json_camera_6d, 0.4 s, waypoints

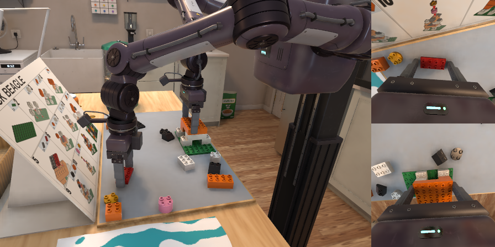R 13 -1 830, -5 91 41, -26 -40 88, 94. L -157 126 651, -5 91 41, 4 -40 91, 76. Base. Camera 410, 5 -91 -41
{"right": {"position": [0.013, -0.001, 0.830], "rotation": [-0.964, 0.062, -0.260, -0.262, -0.405, 0.876], "gripper": 0.094}, "left": {"position": [-0.157, 0.126, 0.651], "rotation": [-0.998, -0.059, 0.015, 0.038, -0.404, 0.914], "gripper": 0.076}, "base": [0.000, 0.000, 0.000]}

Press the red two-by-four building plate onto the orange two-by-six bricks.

{"right": {"position": [0.013, -0.001, 0.830], "rotation": [-0.964, 0.062, -0.260, -0.262, -0.405, 0.876], "gripper": 0.108}, "left": {"position": [-0.157, 0.127, 0.651], "rotation": [-0.998, -0.065, 0.013, 0.039, -0.408, 0.912], "gripper": 0.053}, "base": [0.000, 0.000, -0.001]}
